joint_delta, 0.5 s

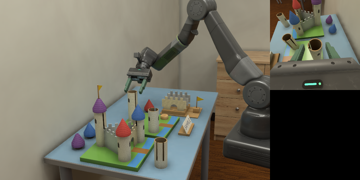R joints 8 47 83 -127 -80 -132, 590 145 166, -14 82 -56, 99 16 0, 64. Torso joints 374. Base. Camera -134 1216 566, 53 -79 -30, -84 -55 -3

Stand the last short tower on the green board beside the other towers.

R440367612511520540514 B500500500
